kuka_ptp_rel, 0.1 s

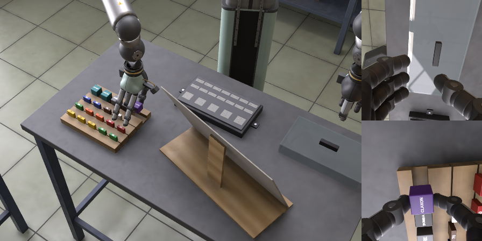R joints 88 56 -115 94 -62 -5 155, 515 -369 935, 4 -1 -100, 89 -46 4, 22, tips 0 -21 144, 23 90 139, 0 19 146, -23 90 139. L joints 105 33 -123 82 -71 17 -70, 587 277 1056, -6 3 -100, 89 -45 -7, 29, tips 0 24 145, 23 -23 147, 0 -23 147, -23 -23 147. Torso joints 882. Base. Camera 1553 -99 2075, -65 -8 -76, -11 99 -1

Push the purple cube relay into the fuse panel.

R: PTP_REL {A1 2.61, A2 0.98, A3 -0.55, A4 2.40, A5 -1.51, A6 0.64, A7 -0.95}
R: GRIP(6.5)
R: SET_middle({middle_x 0.0, middle_y 1.1, middle_z 0.6})
L: PTP_REL {A1 0.30, A2 0.07, A3 0.06, A4 0.14, A5 -0.24, A6 0.15, A7 0.00}
L: GRIP(29.8)
SET_torso({t1 -2.8})
